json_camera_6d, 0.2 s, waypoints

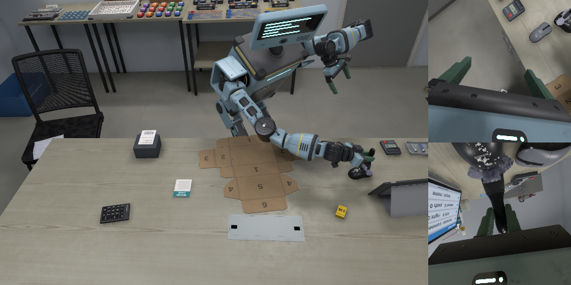R 694 63 1465, 91 10 39, -25 -63 73, 24. L 628 -288 1615, 54 72 43, -66 68 -32, 110. Base. Camera 1169, -6 -75 -66
{"right": {"position": [0.694, 0.063, 1.465], "rotation": [-0.319, 0.770, 0.553, -0.249, -0.631, 0.735], "gripper": 0.024}, "left": {"position": [0.628, -0.288, 1.615], "rotation": [0.526, 0.113, -0.843, -0.658, 0.682, -0.319], "gripper": 0.110}, "base": [0.000, 0.000, 0.000]}

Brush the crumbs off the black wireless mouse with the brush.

{"right": {"position": [0.702, 0.040, 1.448], "rotation": [-0.327, 0.767, 0.553, -0.248, -0.634, 0.732], "gripper": 0.000}, "left": {"position": [0.630, -0.287, 1.614], "rotation": [0.527, 0.115, -0.842, -0.658, 0.683, -0.318], "gripper": 0.110}, "base": [0.000, 0.000, 0.000]}
